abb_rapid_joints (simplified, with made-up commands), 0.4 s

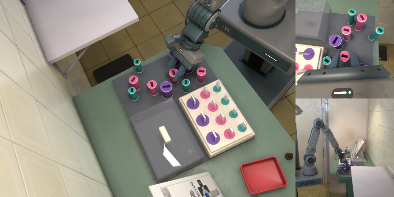R joints -6 11 -12 142 -3 -5 -172, 481 -47 65, 54 -8 -84, -16 -99 -1, 29. Torso joints 478. Camera 781 285 874, -20 -37 -91, -70 70 -13
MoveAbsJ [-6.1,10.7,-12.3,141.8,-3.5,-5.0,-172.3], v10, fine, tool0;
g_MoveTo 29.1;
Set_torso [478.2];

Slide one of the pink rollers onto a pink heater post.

MoveAbsJ [-18.5,2.9,-23.6,138.9,-8.6,5.6,-167.4], v150, fine, tool0;
g_MoveTo 1.0;
